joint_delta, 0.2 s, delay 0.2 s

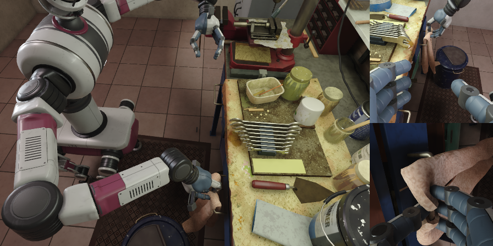R joints 128 69 65 106 69 53 46, 691 -394 797, 50 0 -87, -87 0 -50, 3, tips 0 -10 144, 23 7 145, 0 10 147, -23 7 145. L joints 118 48 100 97 132 54 -134, 649 58 1026, 7 -86 -50, -100 -9 0, 52, tips 0 35 145, 23 -34 147, 0 -34 147, -23 -34 147. Torso joints 79. Camera 620 -621 1538, -5 56 -83, 100 8 0

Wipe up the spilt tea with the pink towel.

R572509527508569578458497t500509496i500496498m500490496r500497499 L507470491504482474529499t500500500i500499499m500499499r500499499
